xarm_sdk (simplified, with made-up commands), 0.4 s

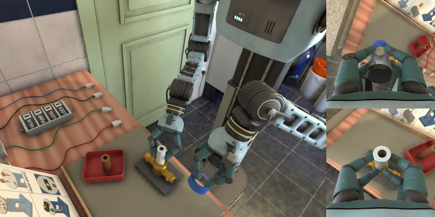R 471 15 108, 64 36 -68, 52 -85 5, 30, tips 19 -21 130, 19 25 131, -19 11 127, -19 -11 127. L 482 181 221, 42 -6 -91, 36 -91 23, 15, tips 19 14 131, 19 -17 130, -19 -19 130, -19 17 130. Base. Camera 763 298 688, -51 -52 -68, -75 66 7
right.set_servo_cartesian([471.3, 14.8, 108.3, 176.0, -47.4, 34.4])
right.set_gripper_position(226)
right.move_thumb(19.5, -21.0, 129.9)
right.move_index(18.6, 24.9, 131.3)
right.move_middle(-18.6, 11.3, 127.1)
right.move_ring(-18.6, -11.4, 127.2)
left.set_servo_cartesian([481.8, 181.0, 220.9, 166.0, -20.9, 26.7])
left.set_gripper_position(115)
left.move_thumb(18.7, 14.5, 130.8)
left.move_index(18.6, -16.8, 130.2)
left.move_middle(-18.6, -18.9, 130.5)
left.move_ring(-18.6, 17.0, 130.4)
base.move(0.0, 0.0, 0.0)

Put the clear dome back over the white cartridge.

right.set_servo_cartesian([464.1, 12.1, 135.2, 176.0, -47.3, 34.4])
right.set_gripper_position(348)
right.move_thumb(18.3, -30.8, 131.1)
right.move_index(18.6, 31.3, 131.2)
right.move_middle(-18.6, 29.7, 130.7)
right.move_ring(-18.6, -29.7, 131.0)
left.set_servo_cartesian([479.8, 175.6, 221.6, 166.4, -20.6, 26.5])
left.set_gripper_position(1)
left.move_thumb(17.9, 5.6, 127.4)
left.move_index(21.6, -4.8, 125.2)
left.move_middle(-15.6, -3.9, 124.7)
left.move_ring(-15.6, 4.1, 125.4)
